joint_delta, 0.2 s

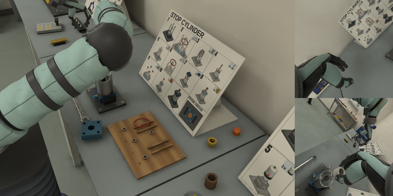R joints 127 40 -95 94 145 -48 -11, 460 98 194, -1 0 -100, 0 100 0, 21, tips 13 22 104, 20 55 105, 5 56 105. L joints 65 108 -36 127 107 -77 71, 469 332 212, 0 0 -100, -100 0 0, 30, tips 13 -18 105, 20 -61 106, 5 -60 105. Torso joints 165. Camera 221 -711 687, 36 68 -64, 88 -47 0

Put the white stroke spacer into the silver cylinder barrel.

R494494498498487513499485t501511497i499494498m500494498 L501501501501501501500501t500500500i500500500m500500500
